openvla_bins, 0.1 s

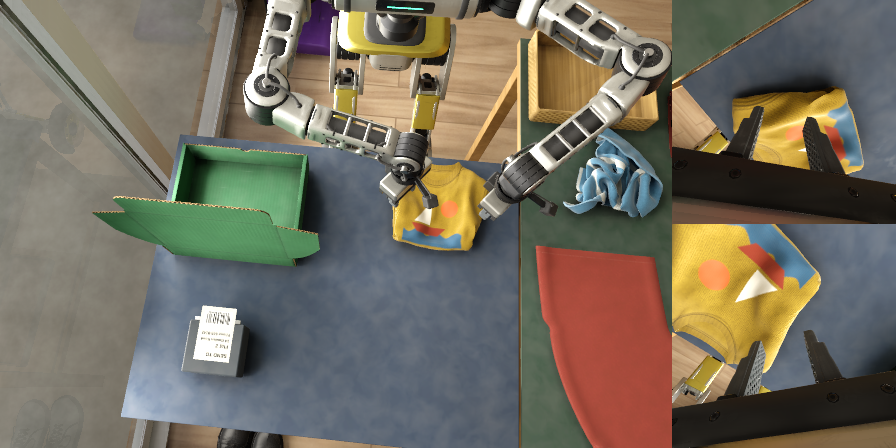R 151 -68 1181, 6 32 94, -71 68 -19, 45. L 351 -40 1172, 0 25 97, -72 68 -18, 45. Base. Camera 1220, 0 -29 -96

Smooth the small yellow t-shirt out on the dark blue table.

129 121 130 126 129 140 103 130 121 130 126 131 139 105 128 128 128
